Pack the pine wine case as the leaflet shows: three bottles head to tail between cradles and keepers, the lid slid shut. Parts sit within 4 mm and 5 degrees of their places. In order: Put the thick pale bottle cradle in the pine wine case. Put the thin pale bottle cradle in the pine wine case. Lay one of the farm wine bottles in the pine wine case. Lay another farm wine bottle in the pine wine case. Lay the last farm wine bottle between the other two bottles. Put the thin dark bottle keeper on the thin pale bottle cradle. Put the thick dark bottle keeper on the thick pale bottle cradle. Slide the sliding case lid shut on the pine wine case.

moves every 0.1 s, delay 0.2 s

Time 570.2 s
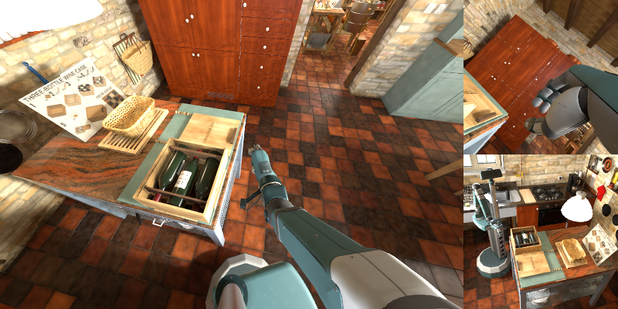C555 R520618332490573567490432573020t515529625i521564625m505565626e539531221 E575555

B556503546
B552503544
R499500500 B547502539
B541502532
B534502528
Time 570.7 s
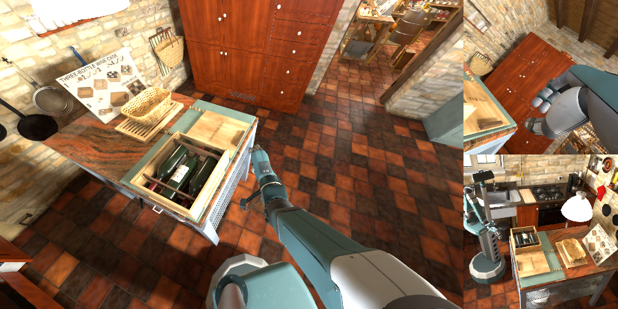C555 R520618332490573567490432573020t515529625i521564625m505565626e539531221 E575555

B527501523
B520501515
R500500500 B513501510
B506501505
hold
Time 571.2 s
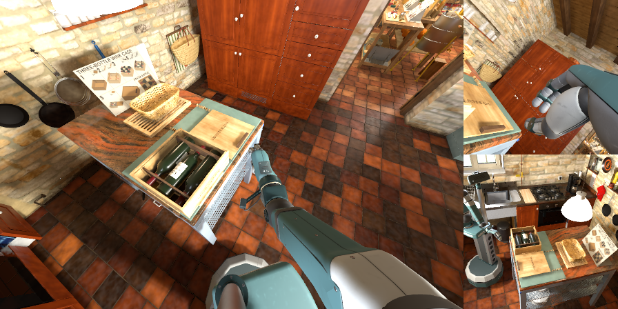C555 R520618333490573567490432573020t515529625i521564625m505565626e539531221 E575555

hold
hold
hold
hold
hold
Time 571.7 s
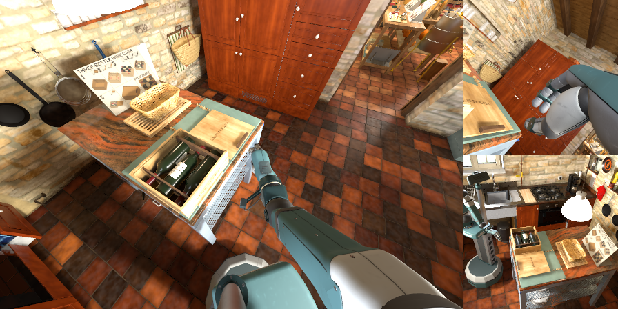C555 R520618333490573567490432573020t515529625i521564625m505565626e539531222 E575555

hold
hold
B502500502
B509500509
B520500521
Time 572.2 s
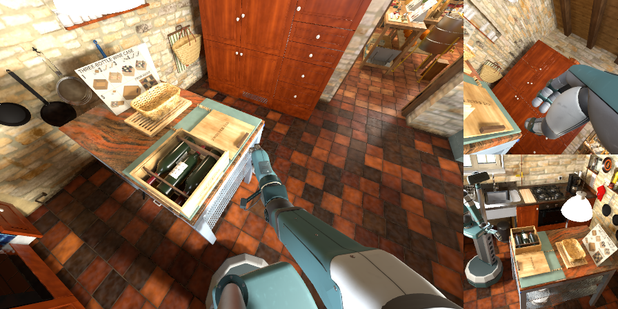C555 R520618333490573567490432573020t515529625i521564625m505565626e540531222 E575555

B533501531
B544501540
R501500500 B551502548
R499500500 B557502558
B562503563
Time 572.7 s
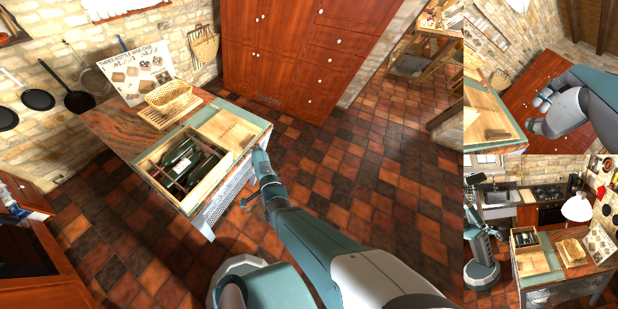C555 R520618333490573567490432573020t515529625i521564625m505565626e539531222 E575555

R500500501500500500500 B564503566
B562503565
B559503563
B553502557
B545502548
